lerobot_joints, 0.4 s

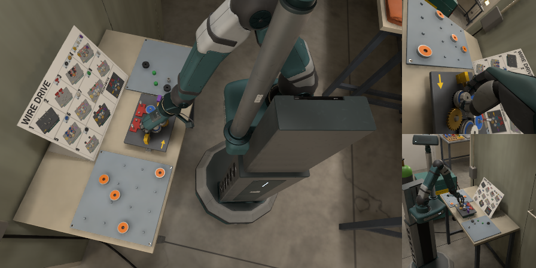R joints -94 29 132 -18 -25, 31 454 953, 25 5 -97, -39 92 -6, 21, tips 15 30 124, 23 65 124, 6 67 126. Torso joints 728. Base. Camera -375 330 1827, 39 -5 -92, -2 -100 5
{"j1.pos": -93.7, "j2.pos": 29.3, "j3.pos": 132.2, "j4.pos": -17.8, "j5.pos": -24.5, "grip.pos": 22, "thumb_x.pos": 15.3, "thumb_y.pos": 29.9, "thumb_z.pos": 123.8, "index_x.pos": 23.0, "index_y.pos": 65.3, "index_z.pos": 124.2, "middle_x.pos": 5.9, "middle_y.pos": 67.3, "middle_z.pos": 125.9, "t1.pos": 728.3, "forward.pos": 0.0, "left.pos": 0.0, "turn_left.pos": 0.0}

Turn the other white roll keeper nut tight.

{"j1.pos": -93.6, "j2.pos": 29.4, "j3.pos": 132.0, "j4.pos": -17.6, "j5.pos": -24.6, "grip.pos": 4, "thumb_x.pos": 18.4, "thumb_y.pos": 61.4, "thumb_z.pos": 110.7, "index_x.pos": 21.6, "index_y.pos": 51.6, "index_z.pos": 120.4, "middle_x.pos": 5.4, "middle_y.pos": 52.5, "middle_z.pos": 119.8, "t1.pos": 728.3, "forward.pos": 0.0, "left.pos": 0.0, "turn_left.pos": 0.0}
